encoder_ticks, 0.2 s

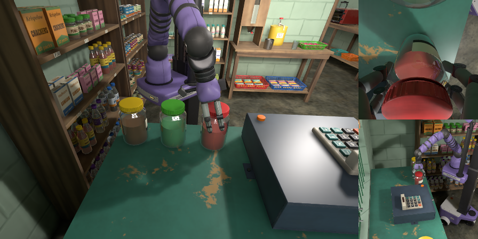R joints -63 35 5 85 15 55 -167, 233 549 102, -20 20 -96, -71 -71 0, 72, tips 19 -45 146, 18 43 146, -18 44 146, -18 -46 146. Torso joints 502. Camera 667 853 453, -55 -61 -56, -75 66 1
1332,2441,2100,3020,2222,2671,153,72,19,-45,146,18,43,146,-18,44,146,-18,-46,146,502

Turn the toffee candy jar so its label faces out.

1332,2442,2100,3020,2222,2672,152,70,19,-46,146,18,44,146,-18,45,146,-18,-48,146,502
